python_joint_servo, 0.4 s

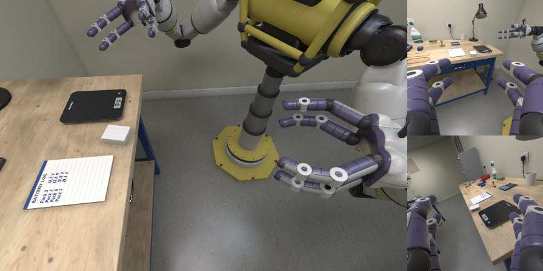R joints 15 43 8 137 74 -54 106, 662 -298 360, 72 69 -9, 63 -70 -33, 202, tips 29 -117 235, 29 116 235, -29 116 235, -29 -116 235. L joints 13 31 34 135 -83 87 -106, 547 380 339, 57 -80 -21, -81 -58 4, 141, tips 29 87 235, 29 -79 235, -29 -79 235, -29 79 235. Torso joints 526. Camera 869 450 692, -38 -46 -80, -79 61 3
right.servo_j([0.254, 0.750, 0.144, 2.382, 1.284, -0.936, 1.856])
right.gripper.move(0.202)
right.move_thumb(0.029, -0.117, 0.235)
right.move_index(0.029, 0.116, 0.235)
right.move_middle(-0.029, 0.116, 0.235)
right.move_ring(-0.029, -0.116, 0.235)
left.servo_j([0.224, 0.547, 0.585, 2.354, -1.440, 1.511, -1.845])
left.gripper.move(0.141)
left.move_thumb(0.029, 0.087, 0.235)
left.move_index(0.029, -0.079, 0.235)
left.move_middle(-0.029, -0.079, 0.235)
left.move_ring(-0.029, 0.079, 0.235)
torso.move(0.526)

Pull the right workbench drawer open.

right.servo_j([0.253, 0.750, 0.146, 2.382, 1.289, -0.935, 1.853])
left.servo_j([0.244, 0.519, 0.365, 2.337, -1.731, 1.438, -1.816])
left.gripper.move(0.109)
left.move_thumb(0.029, 0.073, 0.235)
left.move_index(0.029, -0.060, 0.235)
left.move_middle(-0.029, -0.060, 0.235)
left.move_ring(-0.029, 0.060, 0.235)
torso.move(0.525)
